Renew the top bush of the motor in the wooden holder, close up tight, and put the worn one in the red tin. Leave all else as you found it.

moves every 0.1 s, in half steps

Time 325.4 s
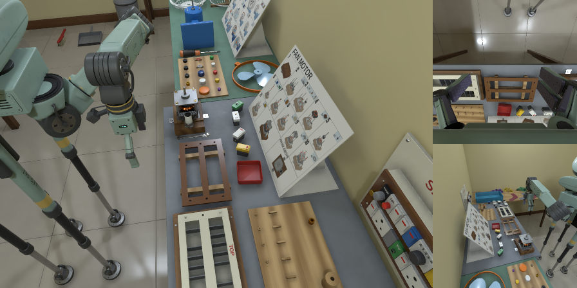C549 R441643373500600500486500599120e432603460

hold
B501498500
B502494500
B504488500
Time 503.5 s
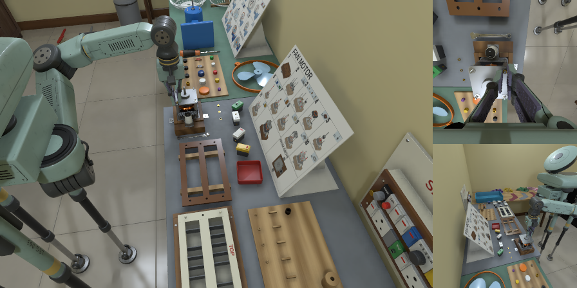C549 R458660444500600500400500497007e370618437

R507502499500612500500e507506505
R506502497500610500500e504500502
R504502496500602500507
R503502497500566500500e504510504
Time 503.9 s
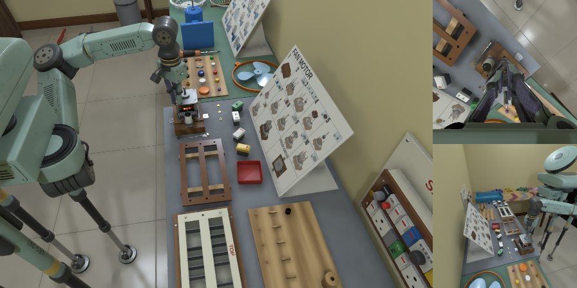C549 R459660444500600500423500564007e371619438

hold
hold
R500500500500492500500
R499500501500452500500
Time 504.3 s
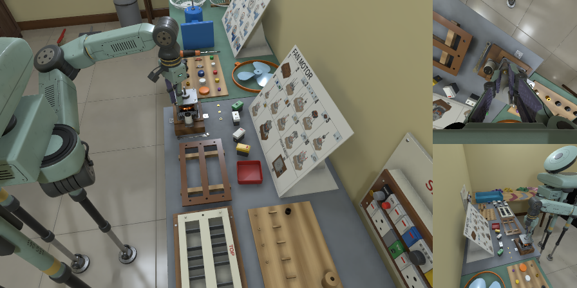C549 R459660443500600500436500577014e372619438

R497500503500408500500
R496500504500388500500
R494502503500384500500e487458480
R493500501500384500500e488476487
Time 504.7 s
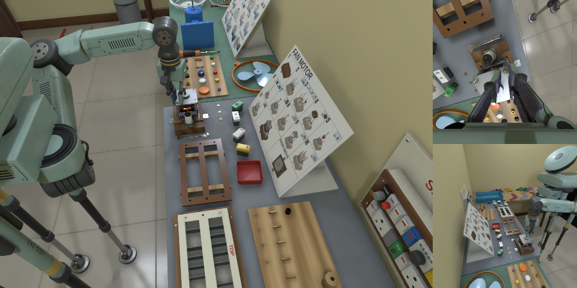C549 R458660444500600500400500510014e370612435

R493500498500384500500e490490492
R494500497501386499500e492506500
R494500497500384500500
R496500496500384500500e496500498
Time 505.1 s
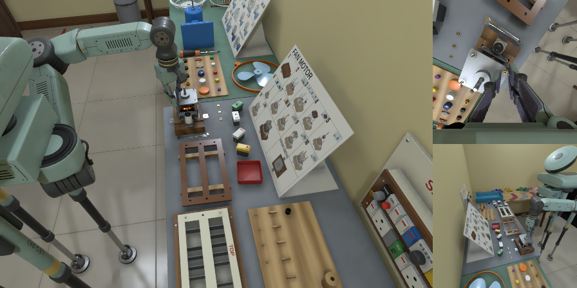C549 R457660444500600500421500438014e368610434

R497498494500386500500e497504500
R499500496500384500500e499506501
R499500496500384500500e499504501
R502500493500386500500e500498500
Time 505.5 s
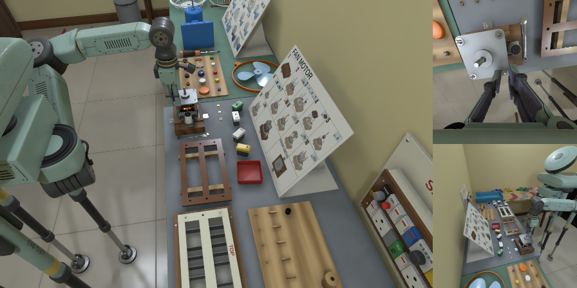C549 R457660442500600500508500400014e368611434

R502500493500386500500e503504503
R503500494500386500500e501496499
R504500496500384500500e504500502
R506500497500382500500e506496500
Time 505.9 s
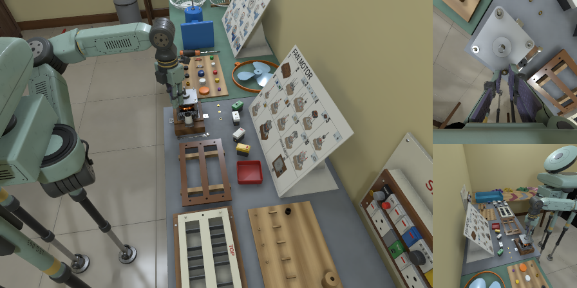C549 R457660441500600500581500442014e368611434

R506502497500386500500e506502503
R506500500500384500500e506504503
R506500500500384500500e507500502
R506500503500386500500e507504505
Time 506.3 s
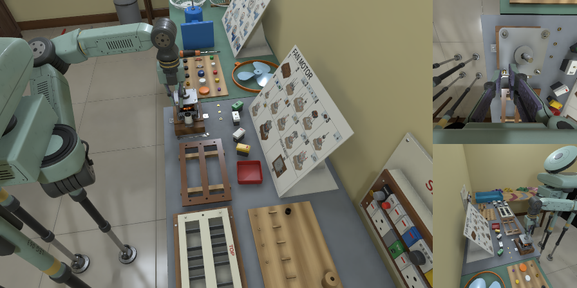C549 R459660441500600500597500525014e369611434

R506500503500384500500e507498502
R504500504500384500500e507500502
R503500503500394500492e506498500
R501500501500436500500
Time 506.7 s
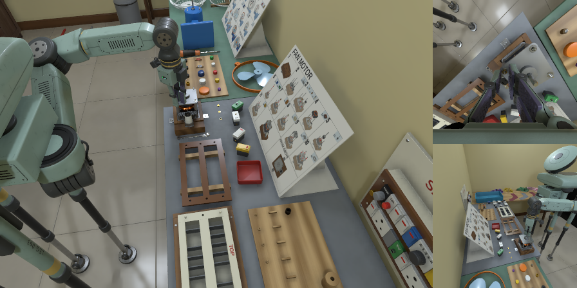C549 R460660442500600500546500589014e370611435

R501500501500476500500
R500500500500496500500
hold
hold
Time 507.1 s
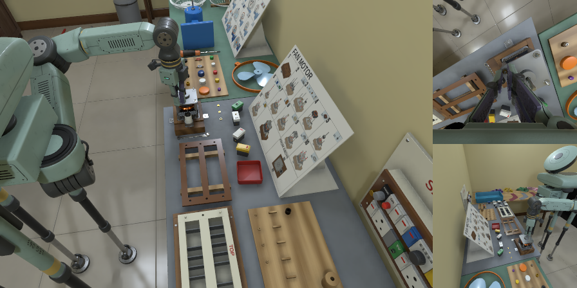C549 R460660442500600500536500593008e370610434

R500500500500500500497
hold
hold
hold
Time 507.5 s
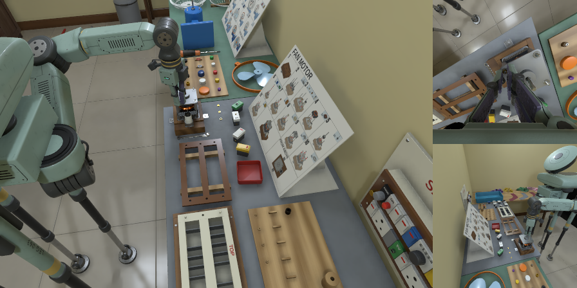C549 R460660442500600500535500594007e370610434

hold
hold
R499500499500548500500
R497500497500598500500
R496500496500616500500
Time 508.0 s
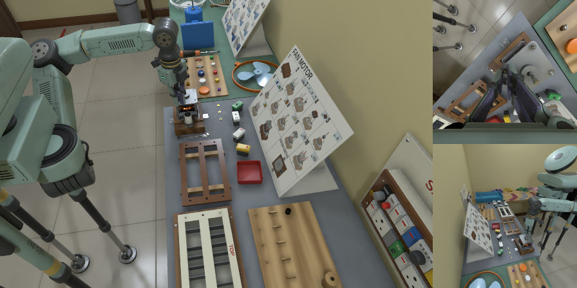C549 R459660441500600500566500575007e370614436

R494500497500614500500
R496500498500616500500e497518506
R494500500500614500500e493494495
R496500501500618500500e494496497
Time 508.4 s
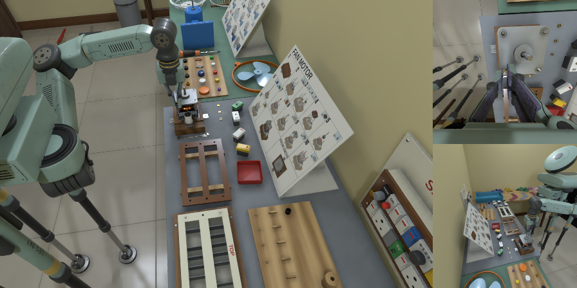C549 R458660441500600500600500509007e370618437

R494500503500618500500e494498497
R496500504500616500500e496500498
R497500506500616500500e496498498
R497500506500616500500e499504501
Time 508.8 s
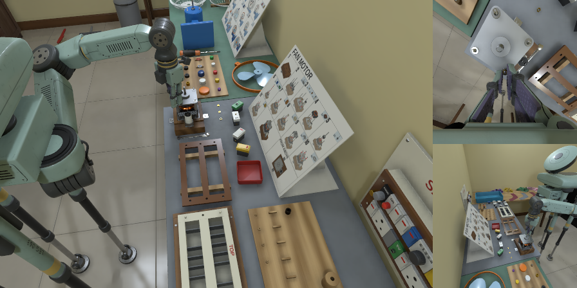C549 R457660441500600500562500422007e369618437

R500500506500614500500e497502500
R501500507500616500500e500502500
R501500507500616500500e501496499
R503500506500618500500e504500502
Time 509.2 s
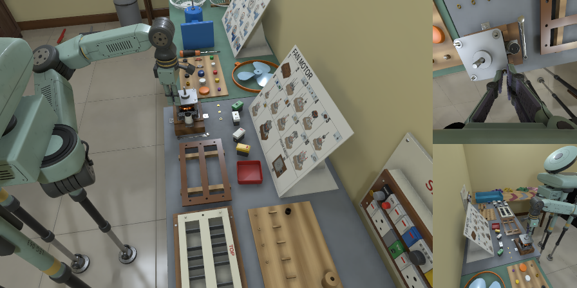C549 R456660443500600500480500402007e369618437

R504500504500614500500e503496500
R507500505500618500500e504500502
R506500503500618500500e504500502
R507502502500614500500e504500502
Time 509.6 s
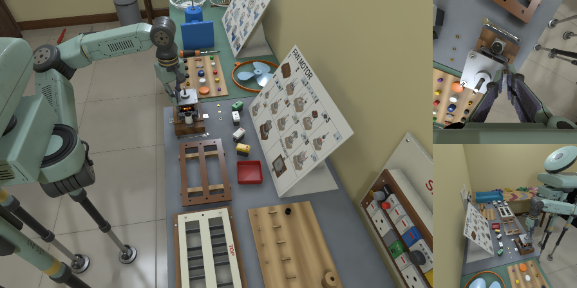C549 R457660444500600500412500452007e369618437

R506502500500614500500e506494500
R507502499500616500500e504500502
R506502497500616500500e507508505
R506502497499616501500e506502503
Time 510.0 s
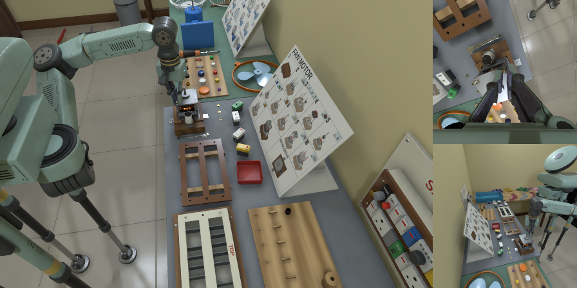C549 R459660444500600500403500526007e371619438

R504502496499608501507
R503502497500566500500
R501502499500524500500
hold
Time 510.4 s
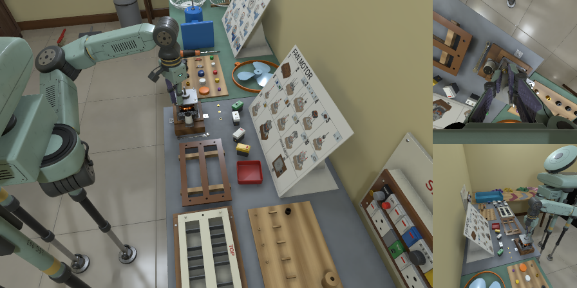C549 R459660444500600500437500578014e372620439

R500500500500490500500
R496500501500450500500e491478490
R494500503500408500500
R494498503500390500500
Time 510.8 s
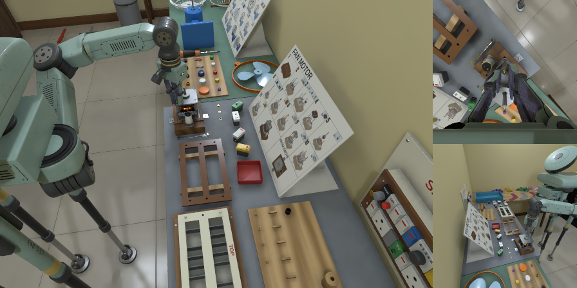C549 R459660444500600500414500551014e371616437

R494498503500384500500
R494500500500386500500e489478488
R494500500500386500500e493488493
R496500498501386499500e493502498
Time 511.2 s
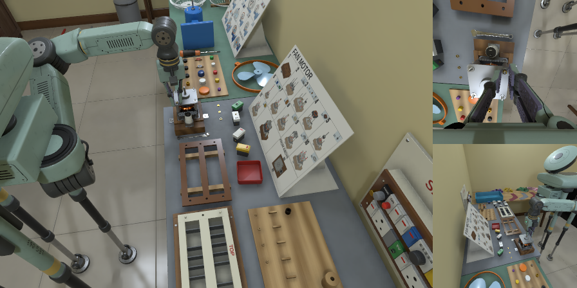C549 R458660444499600500405499467014e369611434

R494500497501384499500e493496495
R496500496500386500500e496500498
R497500494500386500500e497502500
R499500493500384500500e497502500
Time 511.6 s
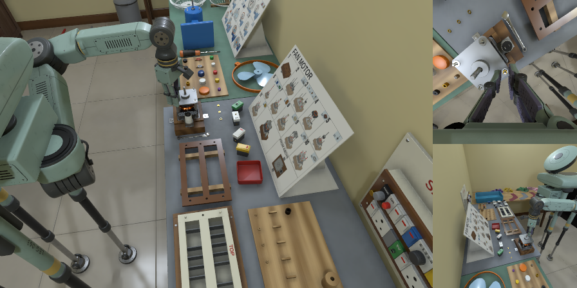C549 R457660443500600500454500411014e368611434

R499500493500382500500e499504501
R500500494500384500500e500500500
R502500496500386500500e503506503
R503500494500384500500e501496499
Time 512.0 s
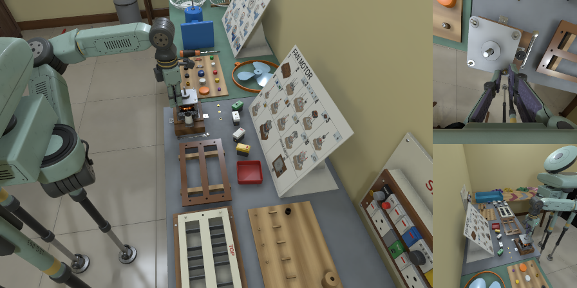C549 R457660442500600500549500413014e368612434

R504500496500384500500e504498502
R506500497500382500500e503496500
R507500499500384500500e506502503
R506500500500386500500e506504503
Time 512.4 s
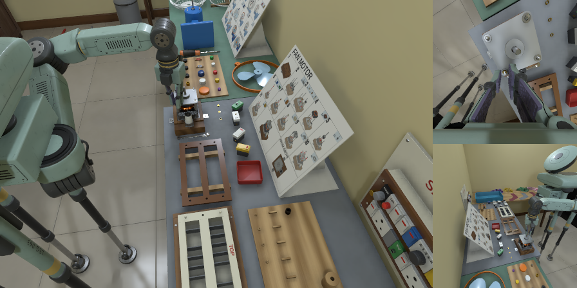C549 R458660441500600500598500482014e369611434

R506500500500384500500e504500502
R506500500500384500500e506496500
R506500503500386500500e506496500
R504500504500386500500e504506504
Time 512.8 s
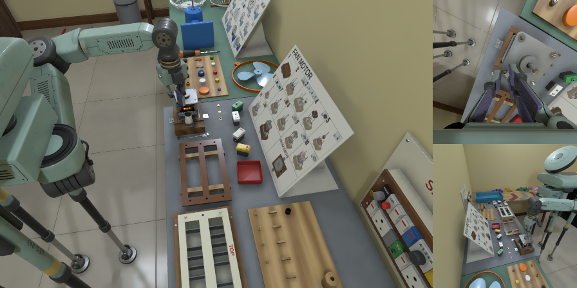C549 R459660441500600500577500564014e370611434

R504500504500394500492e504502502
R503500503500434500500
R500500500500476500500
hold
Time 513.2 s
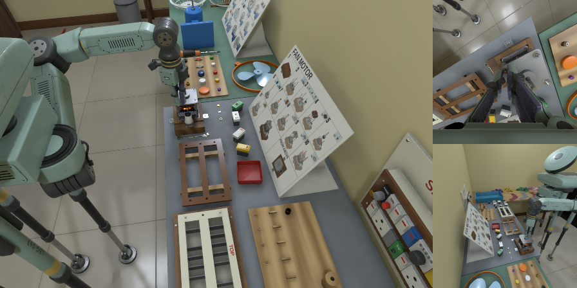C549 R460660442500600500536500593008e370610434

R500500500500500500500
R500500500500500500497
hold
hold
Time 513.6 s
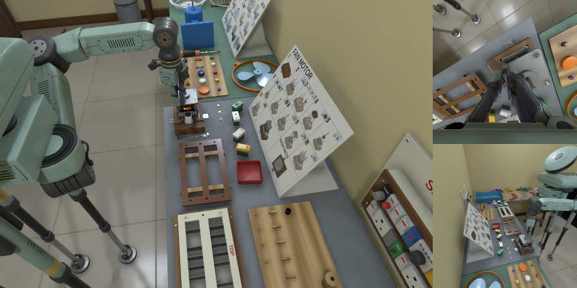C549 R460660442500600500536500593007e370610434

R499500499500548500500
R496500496500598500500
R496500496500614500500e505548520
R494500497500614500500e502538514
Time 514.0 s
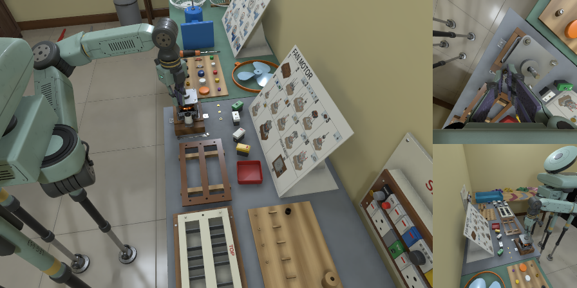C549 R459660441500600500581500559007e371617437

R496500498500616500500e496514504
R494500500500618500500e493494495
R496500501500616500500e494496497
R494500503500614500500e494498497
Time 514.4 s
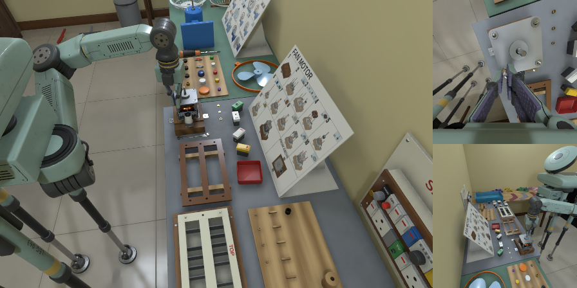C549 R458660441500600500597500476007e370618437

R496500504500616500500e494502500
R497500506500618500500e496498498
R497500506500618500500e497502500
R500500506500614500500e497502500
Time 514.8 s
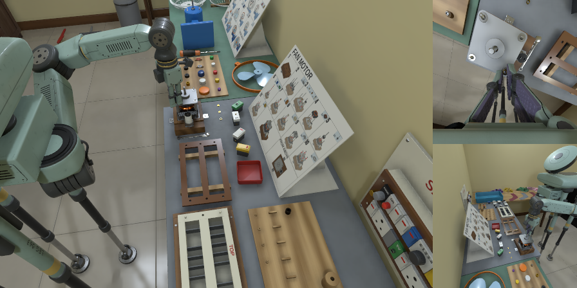C549 R457660442500600500544500410007e368618437

R501500507500614500500e501502501
R501500507500616500500e503498500
R503500506500618500500e503498500
R504500504500618500500e503496500
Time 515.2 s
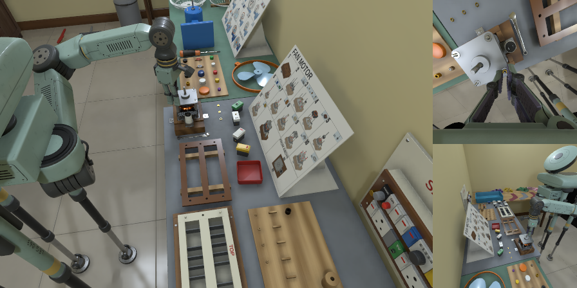C549 R457660443500600500460500408007e369618437

R506500503500616500500e504500502
R506500503500616500500e506496500
R507500502500616500500e504500502
R507502502500616500500e507498502
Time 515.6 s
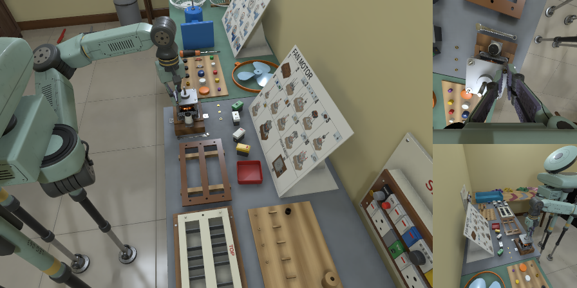C549 R458660444500600500404500472007e370618437

R507502499500616500500e504500502
R506502497500616500500e507508505
R506502497499616501500e506502503
R504502496499610501507
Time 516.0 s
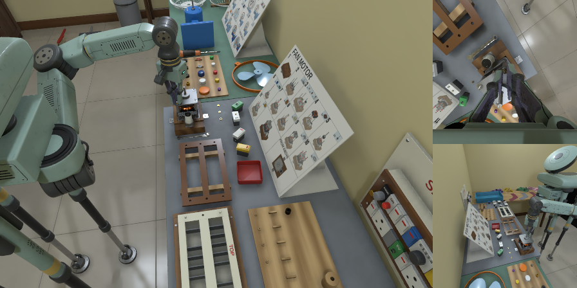C549 R459660444500600500417500555007e371618438

R503502497500568500500
hold
R500502497500504500500
R500500500500492500500
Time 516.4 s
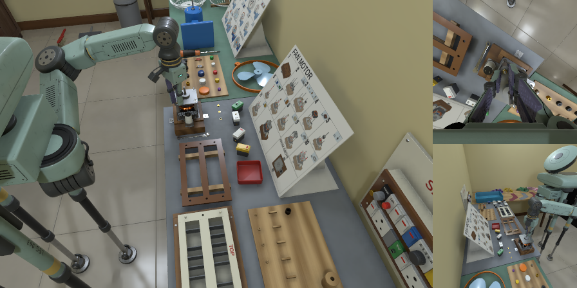C549 R459660443500600500437500578014e372620439

R497500503500452500500e495478491
R496498504500412500500
R494498503500392500500
R494500503500390500500
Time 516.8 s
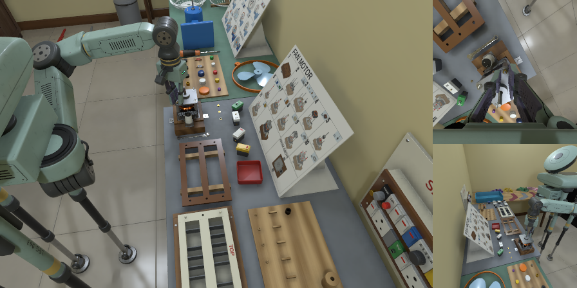C549 R459660444500600500405500532014e370614436

R494500500500392500500e491476487
R494500500500390500500e492488491
R494500497500388500500e492498497
R494500497500388500500e492498497
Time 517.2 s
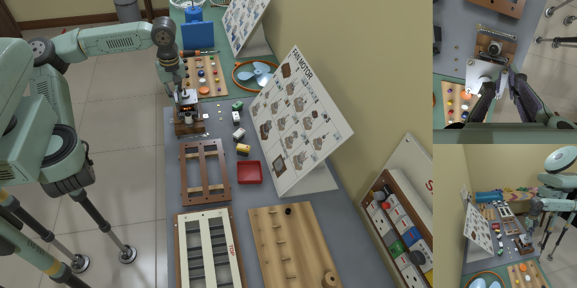C549 R457660444499600500412499452014e369611434

R496500496501390499500e493508501
R497500494500390500500e496500498
R499500496500390500500e499504501
R499500496500388500500e497496497
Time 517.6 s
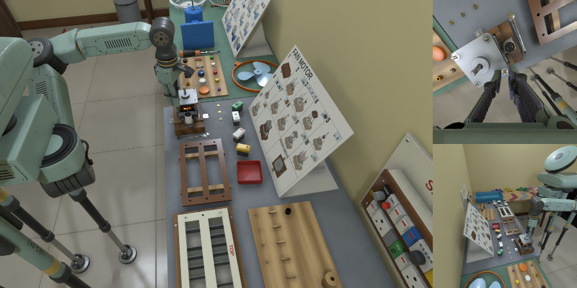C549 R457660443500600500477500403014e368611434

R500500494500390500500e500500500
R500500494500388500500e500500500
R503500494500388500500e503504503
R503500494500388500500e501496499
